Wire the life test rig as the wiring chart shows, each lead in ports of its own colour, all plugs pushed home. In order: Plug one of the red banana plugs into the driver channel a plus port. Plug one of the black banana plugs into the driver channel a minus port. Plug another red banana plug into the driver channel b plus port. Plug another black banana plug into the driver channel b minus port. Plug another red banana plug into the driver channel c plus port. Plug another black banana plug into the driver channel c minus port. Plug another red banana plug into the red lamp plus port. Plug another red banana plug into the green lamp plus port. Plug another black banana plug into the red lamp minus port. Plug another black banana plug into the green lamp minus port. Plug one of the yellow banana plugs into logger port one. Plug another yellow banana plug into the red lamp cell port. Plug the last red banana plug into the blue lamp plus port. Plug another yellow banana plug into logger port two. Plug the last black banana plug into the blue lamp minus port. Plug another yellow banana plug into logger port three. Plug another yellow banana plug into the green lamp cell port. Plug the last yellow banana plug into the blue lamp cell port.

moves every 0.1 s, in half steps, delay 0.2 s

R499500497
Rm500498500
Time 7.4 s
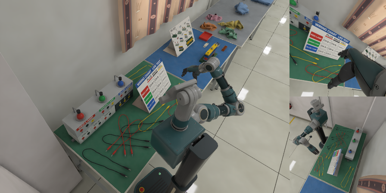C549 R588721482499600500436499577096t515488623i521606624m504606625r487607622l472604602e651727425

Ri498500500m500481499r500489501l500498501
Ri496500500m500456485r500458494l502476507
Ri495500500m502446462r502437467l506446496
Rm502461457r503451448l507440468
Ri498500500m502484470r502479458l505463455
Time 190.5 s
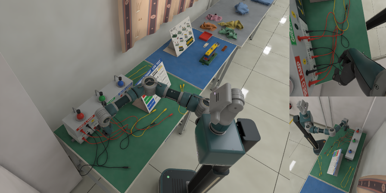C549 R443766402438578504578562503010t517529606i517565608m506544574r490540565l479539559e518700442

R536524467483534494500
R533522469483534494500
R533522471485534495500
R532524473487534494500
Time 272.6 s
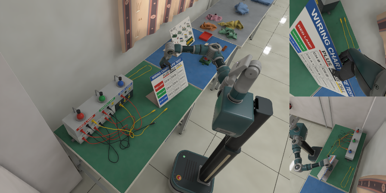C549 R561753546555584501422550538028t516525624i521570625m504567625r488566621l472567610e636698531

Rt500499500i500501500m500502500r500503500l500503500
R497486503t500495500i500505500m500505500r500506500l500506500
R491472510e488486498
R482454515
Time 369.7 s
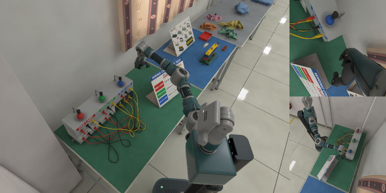C549 R512737526558581510421552533027t516517607i516576608m507544574r490540566l479539560e565701464

B504498490
R503498497 B511494474
B520490455
B526487441
B528485434
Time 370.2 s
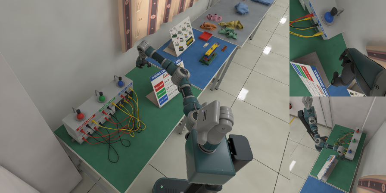C549 R518737530558581508423552536027t516517607i516576608m507544574r490540566l479539560e569701468

B528485435
B525486442
B519490454
B511494472
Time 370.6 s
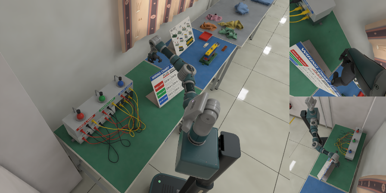C549 R546738549559581495432553551027t516517607i516576608m507544574r490540566l479539560e583701476

hold
hold
hold
hold
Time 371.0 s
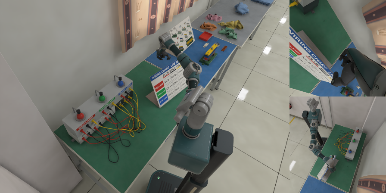C549 R555737553558581492435552554027t516517607i516576608m507544574r490540566l479539560e588701478

hold
hold
hold
hold
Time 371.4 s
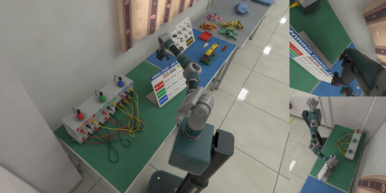C549 R554737552558581492434553554027t516517607i516576608m507544574r490540566l479539560e587701478

R503496499499506502500
R503496503498512506500
R503496505498518508500
R503498503498518506500
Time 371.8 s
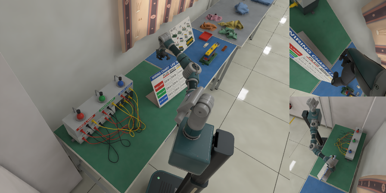C549 R554737553556582488436551557027t516517607i516576608m507544574r490540566l479539560e586701478

R503500503496514505500
R504502501499510504500
R503502499499506502500
hold
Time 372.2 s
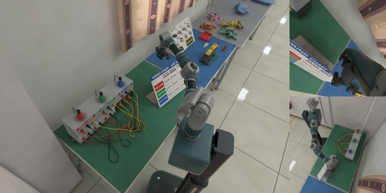C549 R554738554552584482441551562027t516517607i516576608m507544574r490540566l479539560e583700479

hold
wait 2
R502498494
R502498492
hold
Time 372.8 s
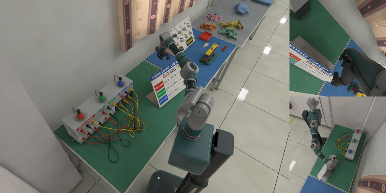C549 R554738554552583481441551563027t516517607i516576608m507544574r490540566l479539560e583700479

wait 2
Rt500499501i500501502m500500501
Rt502495508i500507510m499501512r500499505l501500501
Rt502486515i501518516m498511533r499502527l501498514
Rt499477514i503523513m498539546r496528550l499510538
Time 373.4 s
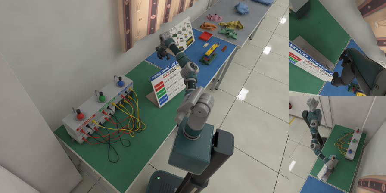C549 R554738554552583481441551563029t516517608i516577610m506543575r490540566l479539560e583700478

Rt499477508i505516506m498559536r497558548l494542546
Rt499486502m500542517r499557526l492562527
Rt499495500i502504499m500523501r501533505l495549504
Rt499498500m500510499r501516498l499523494
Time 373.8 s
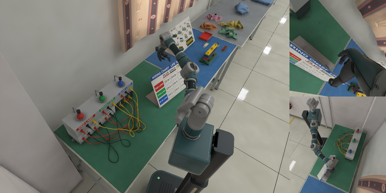C549 R554738554552583481441551562095t516490624i520603625m504596626r487590624l474577610e583700478

Rr500509498l500510495
R504504493t499506501i500494501m500493500r500498498l500494503
R509518486t499512501i500488501m500488500r500490499l500494503
R514530482t500515501i500489501m500489500r500489500l500493503
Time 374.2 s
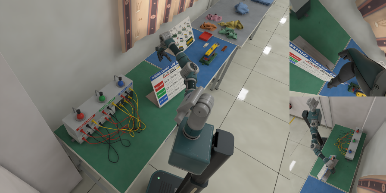C549 R554738554552583481441551562096t515490624i521603625m504603626r488604622l472600604e584701478

R518538478t500512500i500493499m500489500r500488500l500493502
R518542476501500503500t500511500i500492499m500488500r500488500l500491502
R519546475t500512500i500491500m500488500r500488500l500488501
R518540478t500512500i500489500m500488500r500488500l500486500
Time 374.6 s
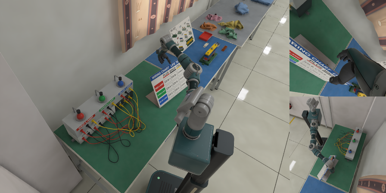C549 R557746550552584482441550563066t515507624i521589626m504587626r488587622l472589609e592702477

R514530482t500510500i500489500m500488500r500488500l500488500
R509520486t500509500i500489500m500488500r500488500l500488500
R505510491t500509500i500487500r500489500l500494500
Rt500509500i500492500m500494500r500495500l500495500
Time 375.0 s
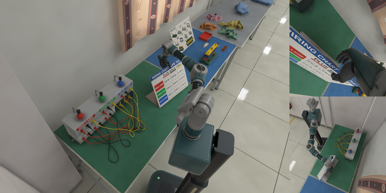C549 R560752547552584482441550563041t515519625i521577626m504573626r488574622l472574609e599701475

Rt500504500i500493500m500496500r500497500
R503498497t500504500i500494500m500495500r500496500l500495500
Rt500505500i500493500m500494500r500495500l501495500
Rt500505500i500493500m500494500r500495500l501495500
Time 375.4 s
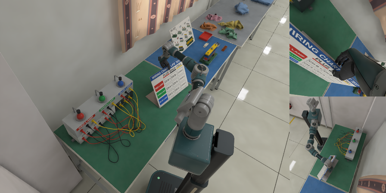C549 R560753547551584482440550563023t515528625i521566626m504565626r488566622l472567609e599701475

Rt500505500i500493500m500494500r500495500l500495500
Rt500505500i500493500m500494500r500495500l500495500
Rt500501499i500493499m500494499r500495500l500495500
Rt500500499i500494499m500494499r500495500l500495500
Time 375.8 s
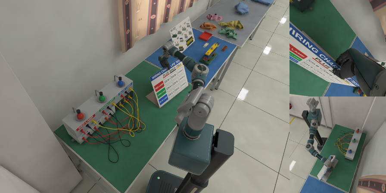C549 R561753547551584482440550563008t515533625i521556626m504556626r488558622l472559609e599701475

Rt501512497i500495498m500498499r500492500l500493500
Rt502525491i499490495m500497497
Rt504537482i499484491m501494495
Rt505537480i499482490m501493496r501494497
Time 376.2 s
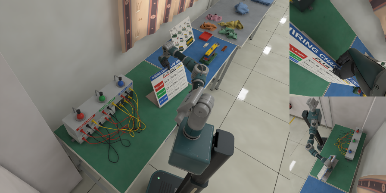C549 R561753547551584482441550563001t515535624i520549624m504551625r488551622l472553609e599701475

Ri499481490r501492496l501498499
hold
hold
R489494494500498500500
R477488493500496500500
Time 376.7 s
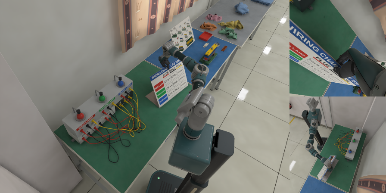C549 R561753547551584482440550563000t515538624i521549624m505550623r487550622l472551609e599701475

R462486488500492500500
R451486484502488501500
R442490479502486501500
R437490480502486501500
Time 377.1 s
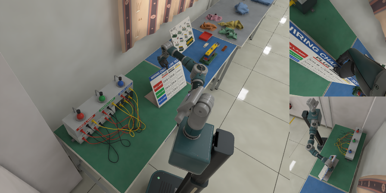C549 R554752546552584485436550559000t515538623i521550624m505551624r487550622l473551609e596702476

R441492481501486498500
R447496483501488498500
R461502485500490500500
R474504489502494501500
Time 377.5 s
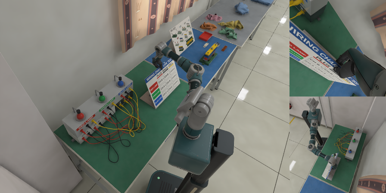C549 R542752543554584490431551552000t515538623i521550624m505551624r487550622l473550609e590703477

R488502492502498501500
Rt505535481i498480489r502492496l500499500
R499496496500500500500
hold
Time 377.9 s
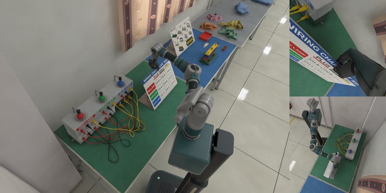C549 R538753542554584492429550550000t515538623i521550624m505551624r487550622l472551609e589704478

hold
R496490494
R489486490502500501500
R478484484502498501500
